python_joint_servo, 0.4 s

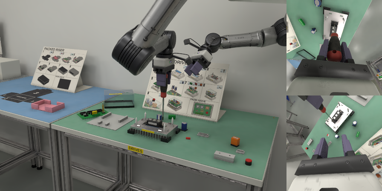R joints 36 32 -68 95 -99 50 -34, 428 -25 1107, -6 72 -69, 96 -14 -23, 42. L joints 21 30 -51 108 35 -97 84, 390 151 1084, 0 0 -100, -51 86 0, 33. Torso joints 690. Base. Camera -542 782 1349, 83 -48 -28, -49 -87 1
right.servo_j([0.631, 0.555, -1.192, 1.664, -1.736, 0.872, -0.597])
right.gripper.move(0.042)
left.servo_j([0.368, 0.525, -0.887, 1.891, 0.615, -1.694, 1.463])
left.gripper.move(0.033)
torso.move(0.690)
base.move(0.000, 0.000, 0.000)

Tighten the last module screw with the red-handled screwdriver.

left.servo_j([0.358, 0.516, -0.900, 1.853, 0.591, -1.660, 1.453])
left.gripper.move(0.020)
